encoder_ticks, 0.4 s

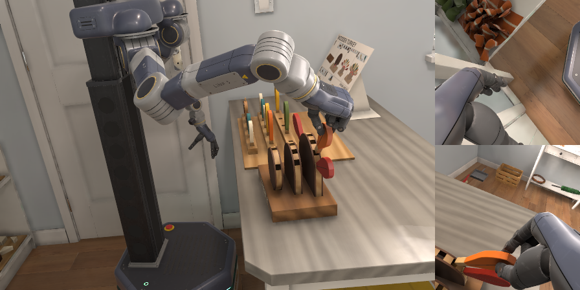R joints 62 81 -50 41 91 -85 -28, 568 -499 997, -1 37 -93, 99 15 5, 1, tips 16 34 124, 17 55 126, 7 45 63, -10 43 56, -22 42 51. L joints -5 -44 36 94 38 -50 -44, 92 359 563, -42 0 -91, -91 0 42, 96, tips 15 12 123, 21 -106 124, 4 -106 125, -13 -107 122, -28 -104 102. Torso joints 520. Base. Camera 470 -1275 1310, -17 90 -40, 99 13 -11
2750,2969,1476,2511,3088,1085,1734,1,16,34,124,17,55,126,7,45,63,-10,43,56,-22,42,51,1992,1546,2458,3118,2482,1479,1550,96,15,12,123,21,-106,124,4,-106,125,-13,-107,122,-28,-104,102,520,0,0,2048

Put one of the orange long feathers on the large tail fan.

2746,2972,1459,2528,3066,1086,1776,0,18,48,120,19,42,120,7,45,63,-11,42,56,-21,41,52,1992,1546,2458,3118,2482,1479,1550,96,15,12,123,21,-106,124,4,-106,125,-13,-107,122,-28,-104,102,520,0,0,2048
